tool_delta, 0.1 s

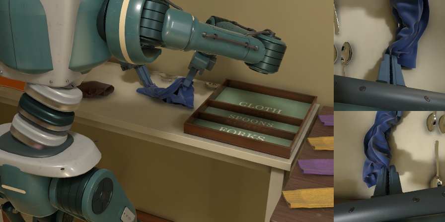R 72 654 1448, -39 90 18, 23 -9 97, 3. L -56 700 1531, 41 88 -22, -69 14 -71, 2. Base. Camera 719, 0 46 89, 100 -1 0

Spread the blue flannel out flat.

R502511501499501493501 L500500501500500500501 B500500500
